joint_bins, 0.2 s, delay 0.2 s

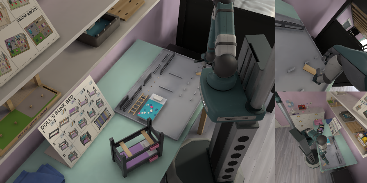R joints 97 57 129 -44 1, 26 -414 68, 1 -1 -100, -13 -99 0, 20, tips 17 22 106, 17 71 107, 6 44 74. Torso joints 757. Base. Camera 512 1046 1508, -3 -66 -75, -100 5 -1

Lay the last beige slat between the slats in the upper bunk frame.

128 135 124 126 128 54 128 128 128 128 128 128 128 128 128 128 128 128 128
